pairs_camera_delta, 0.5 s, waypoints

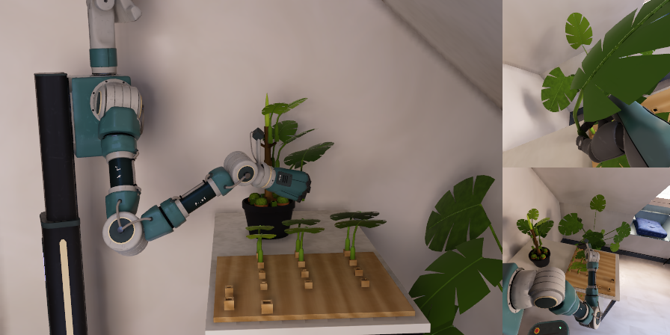R 136 54 1698, 32 30 90, 93 7 -36, 0, tips 15 36 124, 16 56 126, 6 45 63, -10 43 56, -22 42 51. Base. Camera 594, -2 -98 -19

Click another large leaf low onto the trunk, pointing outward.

position x=-31 y=-3 z=+122 rotation rx=-2.6 ry=-3.0 rz=-0.9 thumb thumb_x=+3 thumb_y=+16 thumb_z=-5 index index_x=+3 index_y=-17 index_z=-7 middle middle_x=+0 middle_y=+0 middle_z=+0 ring ring_x=+0 ring_y=-1 ring_z=+0 little little_x=+0 little_y=+0 little_z=+0 | base forward=+0 left=+0 turn_left=+0.0
